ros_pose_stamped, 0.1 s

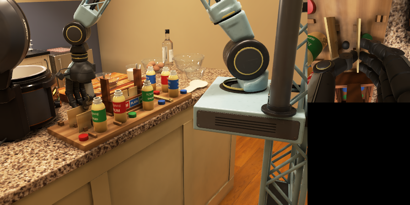R 636 175 105, 9 -2 -100, 95 -29 9, 0, tips 0 -12 175, 30 8 178, 0 8 178, -30 9 177. Camera -44 982 470, 40 -85 -34, -91 -41 -5
pose: {position: {x: 0.6355, y: 0.1747, z: 0.1050}, orientation: {x: 0.803, y: 0.594, z: 0.028, w: 0.035}}
gripper: {position: 0.0000}
thumb: {thumb_x: 0.0000, thumb_y: -0.0124, thumb_z: 0.1751}
index: {index_x: 0.0303, index_y: 0.0078, index_z: 0.1780}
middle: {middle_x: 0.0000, middle_y: 0.0083, middle_z: 0.1777}
ring: {ring_x: -0.0303, ring_y: 0.0089, ring_z: 0.1772}

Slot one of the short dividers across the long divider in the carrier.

pose: {position: {x: 0.6353, y: 0.1736, z: 0.1449}, orientation: {x: 0.782, y: 0.622, z: 0.029, w: 0.034}}
thumb: {thumb_x: 0.0000, thumb_y: 0.0169, thumb_z: 0.1576}
index: {index_x: 0.0303, index_y: -0.0099, index_z: 0.1700}
middle: {middle_x: 0.0000, middle_y: -0.0095, middle_z: 0.1697}
ring: {ring_x: -0.0303, ring_y: -0.0067, ring_z: 0.1696}
